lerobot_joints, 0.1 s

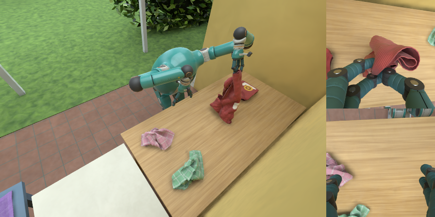R joints 148 97 -82 128 124 -101 -25, 357 -256 1003, 0 0 -100, 0 100 0, 126, tips 0 -75 146, 12 74 147, -12 74 147. L joints 147 64 -60 101 -75 102 -16, 480 87 1156, 42 -16 -89, -5 -99 16, 0, tips 0 -1 142, 12 -14 146, -12 7 141. Torso joints 337. Base. Camera 853 -808 1763, -51 40 -76, 60 80 2
{"right_j1.pos": 147.5, "right_j2.pos": 97.2, "right_j3.pos": -82.0, "right_j4.pos": 128.2, "right_j5.pos": 124.5, "right_j6.pos": -100.6, "right_j7.pos": -24.7, "right_grip.pos": 100, "right_thumb_x.pos": 0.0, "right_thumb_y.pos": -74.9, "right_thumb_z.pos": 145.6, "right_index_x.pos": 11.5, "right_index_y.pos": 73.6, "right_index_z.pos": 146.7, "right_middle_x.pos": -11.5, "right_middle_y.pos": 73.6, "right_middle_z.pos": 146.7, "left_j1.pos": 147.1, "left_j2.pos": 64.2, "left_j3.pos": -60.2, "left_j4.pos": 100.8, "left_j5.pos": -74.9, "left_j6.pos": 102.3, "left_j7.pos": -15.7, "left_grip.pos": 0, "left_thumb_x.pos": 0.0, "left_thumb_y.pos": -1.4, "left_thumb_z.pos": 142.5, "left_index_x.pos": 11.5, "left_index_y.pos": -13.7, "left_index_z.pos": 145.7, "left_middle_x.pos": -11.5, "left_middle_y.pos": 6.5, "left_middle_z.pos": 141.5, "t1.pos": 337.1, "forward.pos": 0.0, "left.pos": 0.0, "turn_left.pos": 0.0}

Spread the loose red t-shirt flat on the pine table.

{"right_j1.pos": 147.3, "right_j2.pos": 97.3, "right_j3.pos": -82.1, "right_j4.pos": 128.4, "right_j5.pos": 124.4, "right_j6.pos": -100.4, "right_j7.pos": -24.8, "right_grip.pos": 100, "right_thumb_x.pos": 0.0, "right_thumb_y.pos": -74.9, "right_thumb_z.pos": 145.6, "right_index_x.pos": 11.5, "right_index_y.pos": 73.6, "right_index_z.pos": 146.8, "right_middle_x.pos": -11.5, "right_middle_y.pos": 73.6, "right_middle_z.pos": 146.8, "left_j1.pos": 149.2, "left_j2.pos": 64.4, "left_j3.pos": -60.8, "left_j4.pos": 98.0, "left_j5.pos": -76.5, "left_j6.pos": 101.8, "left_j7.pos": -18.4, "left_grip.pos": 0, "left_thumb_x.pos": 0.0, "left_thumb_y.pos": -25.0, "left_thumb_z.pos": 125.1, "left_index_x.pos": 11.5, "left_index_y.pos": 10.5, "left_index_z.pos": 134.1, "left_middle_x.pos": -11.5, "left_middle_y.pos": 18.4, "left_middle_z.pos": 133.5, "t1.pos": 338.3, "forward.pos": 0.0, "left.pos": 0.0, "turn_left.pos": 0.0}
